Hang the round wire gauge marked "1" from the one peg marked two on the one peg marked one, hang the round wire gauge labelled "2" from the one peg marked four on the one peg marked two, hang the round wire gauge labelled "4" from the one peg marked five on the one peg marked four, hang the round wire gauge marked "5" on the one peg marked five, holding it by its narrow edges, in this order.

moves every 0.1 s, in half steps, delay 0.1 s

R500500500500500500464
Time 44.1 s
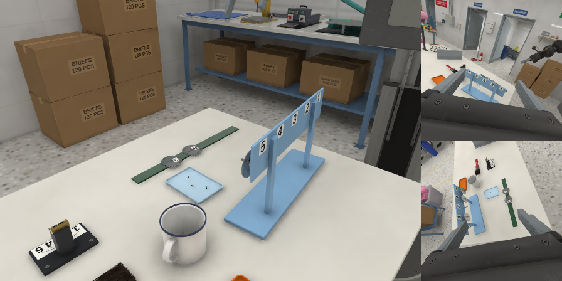C530 R520532490469573439427523565110e563437572 L623517390403507523522493597110e736554374

R496510502498502496500e484514513
R491528505496504493500e462540530
R488544507490510485500e444564547
R485552506485514476500e439580554
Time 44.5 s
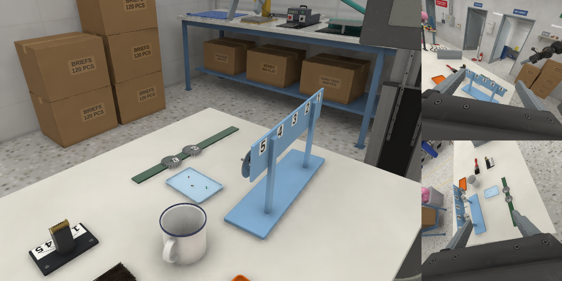C530 R518537490471573438431529566074e557444577 L623517389403507523522493597110e736554374

R484556504482518471500e441582546
R487558501484518470500e447574532
R489560497485518469500
R490562494484516468500
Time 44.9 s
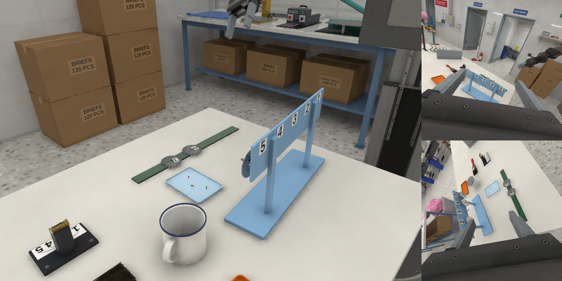C530 R516547491477571433445548569074e548457584 L623516390403507523522493597110e736554374

R489566492486516467500
R490570490486516467500
R491572484488516466500
R492574477490516465500
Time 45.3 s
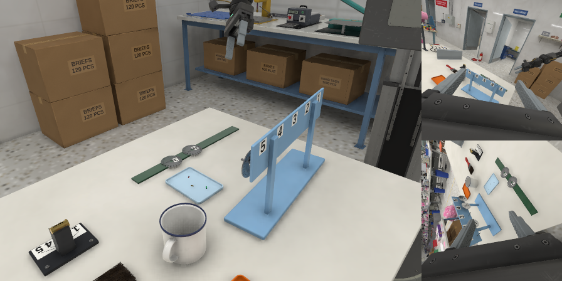C530 R514561489486568428466565568074e538472586 L623517390403507523522493597110e736554374

R497576465491516464500
R501576456492516465500
R508574443492516465500
R515570432494514464500
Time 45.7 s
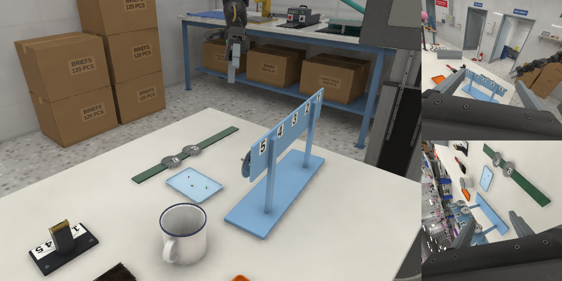C530 R513578479496565424495576565074e525497583 L623517390403507523522493597110e736554374

R525560418496514463500
R531546407496514463500
R540532398497512465500
R549520395498510467500
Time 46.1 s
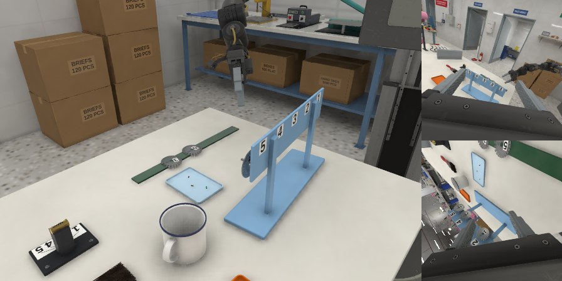C530 R519589461505562422521576562074e520530576 L623517390403507523522493597110e736554374

R555508397500510470500
R560500401502510474500
R557494416500506479500
R549494436500504484500
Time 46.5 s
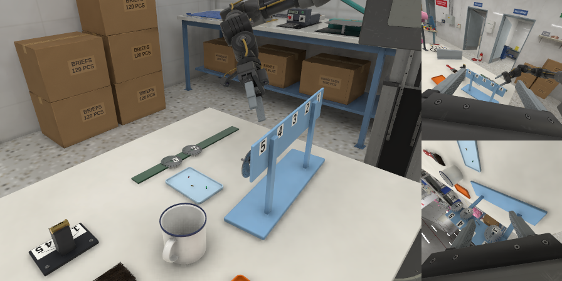C530 R531589441512560421539570560074e519550558 L623517389403507523522493597110e736554374

R538496461
R525498479500502496500
R513498491
R505500497
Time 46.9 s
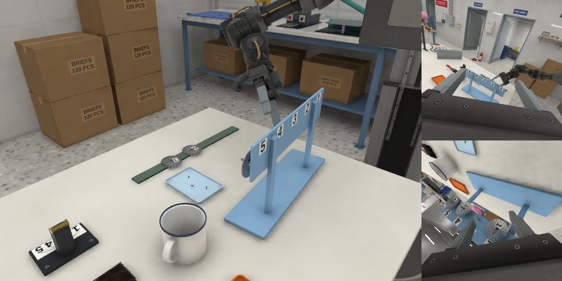C530 R536589435514560421543568559074e519554552 L623517389403507523522493597110e736554374

hold
hold
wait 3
R518500488
R536502473
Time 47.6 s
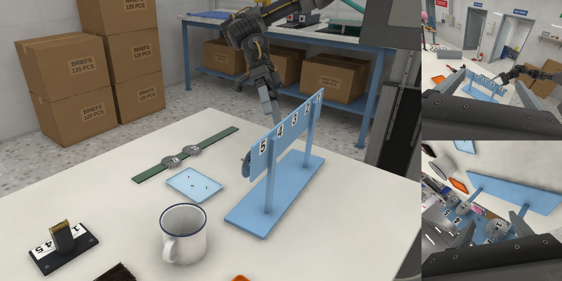C530 R537589435514560421543568559074e519555550 L623517390403507523522493597110e736554374

R547502465500498500500
R545500466
R535498476
R522498486
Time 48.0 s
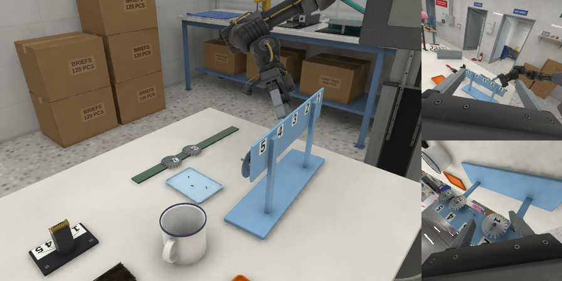C530 R546589428515560421543568560074e520560542 L623517389403507523522493597110e736554374

R511500494
hold
R500500500
R500500500500500500472
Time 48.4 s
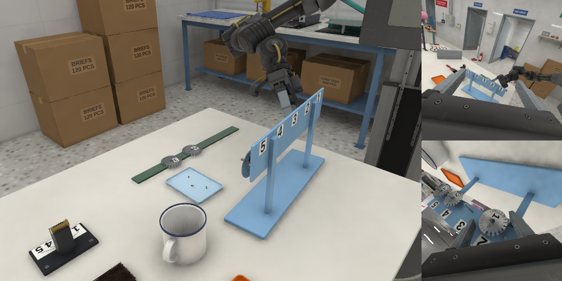C530 R548589427515560421542568560074e521561540 L623517390403507523522493597110e736554374

hold
hold
hold
hold
hold
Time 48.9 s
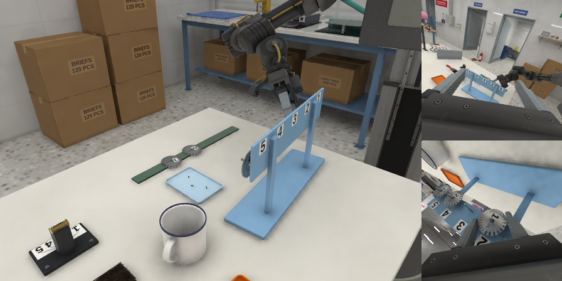C530 R548589427515560421542568560059e521561540 L623517390403507523522493597110e736554374

hold
hold
R484498513
R469496526
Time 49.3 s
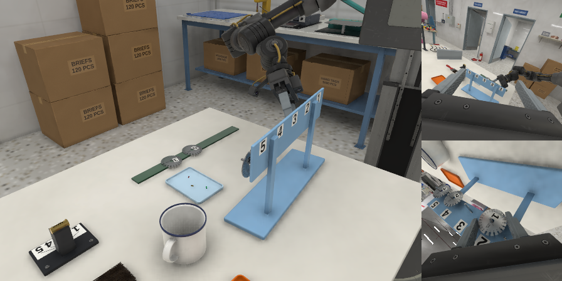C530 R548589427515560421542568560059e521560541 L623517390403507523522493597110e736554374

R461496545
R468498559500500500500
R502498570502500499500
R539496575
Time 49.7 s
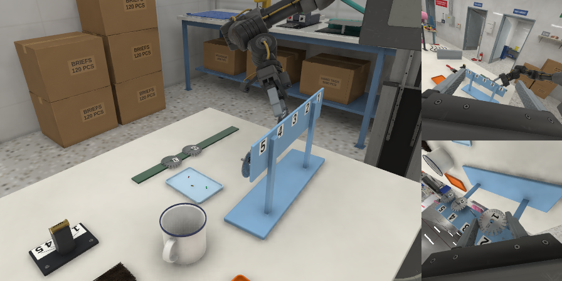C530 R541589435514560421543568560059e520556550 L623517389403507523522493597110e736554374

R556496560
R549496539
R536500515
R521502500502500499500
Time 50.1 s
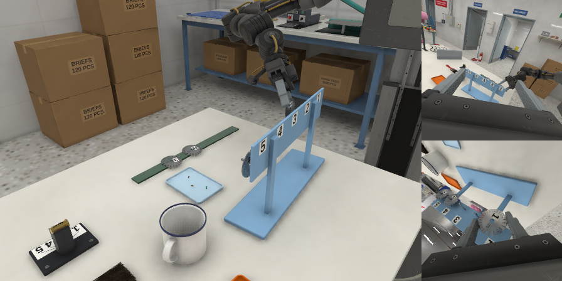C530 R551588448514561422543567560059e521551561 L623516390403507523522493597110e736554374

hold
hold
hold
hold
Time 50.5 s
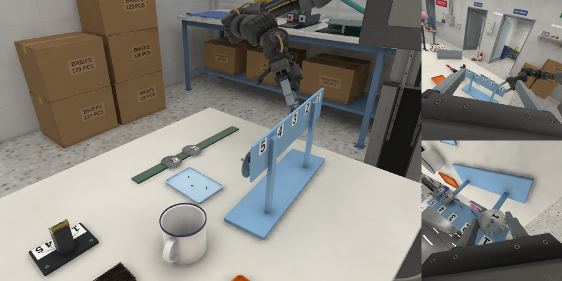C530 R552588447515561422543567561059e521552560 L623517389403507523522493597110e736554374

hold
hold
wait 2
R506500494
R509502488
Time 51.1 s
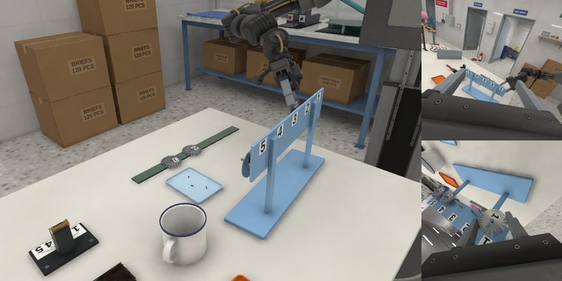C530 R552588447515561422543567561059e521552560 L623517390403507523522493597110e736554374

R515502485
R518500483
R522500486
R520500487
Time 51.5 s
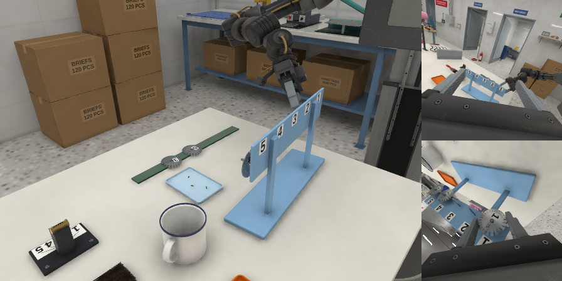C530 R556589444515561422543567560059e521556555 L623517389403507523522493597110e736554374

R517502489
R511502491
hold
hold
